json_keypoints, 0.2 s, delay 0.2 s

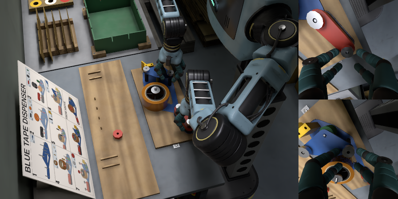R 236 -90 90, 5 7 -100, -86 50 0, 32, tips 19 -24 131, 19 24 131, -19 21 130, -19 -21 130. L 228 133 66, 4 7 -100, -87 50 0, 34, tips 18 24 131, 19 -26 131, -19 -21 130, -19 21 130. Base. Camera 525 728 1063, -15 -59 -79, -97 26 -1
{"right": {"points": [230.8, -98.9, 209.9, 259.0, -103.6, 90.5, 213.7, -77.3, 90.2], "thumb": [18.7, -24.3, 131.1], "index": [18.6, 24.3, 131.1], "middle": [-18.6, 20.7, 130.0], "ring": [-18.6, -21.0, 130.3]}, "left": {"points": [223.4, 124.8, 185.9, 204.6, 147.0, 66.3, 251.8, 119.7, 66.2], "thumb": [18.2, 24.3, 130.9], "index": [18.6, -26.4, 130.7], "middle": [-18.6, -21.3, 130.3], "ring": [-18.6, 21.2, 130.1]}, "base": [0.0, 0.0, 0.000]}

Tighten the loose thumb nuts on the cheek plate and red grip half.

{"right": {"points": [223.2, -98.0, 210.4, 241.0, -77.4, 90.6, 195.3, -102.5, 90.9], "thumb": [18.7, -24.2, 131.0], "index": [18.6, 24.0, 131.1], "middle": [-18.6, 23.4, 131.3], "ring": [-18.6, -24.0, 131.3]}, "left": {"points": [215.2, 122.5, 185.5, 187.6, 119.1, 65.9, 233.4, 144.0, 66.0], "thumb": [18.2, 23.9, 130.8], "index": [18.6, -23.9, 131.0], "middle": [-18.6, -23.7, 130.9], "ring": [-18.6, 23.6, 130.8]}, "base": [-0.2, 0.1, 0.000]}
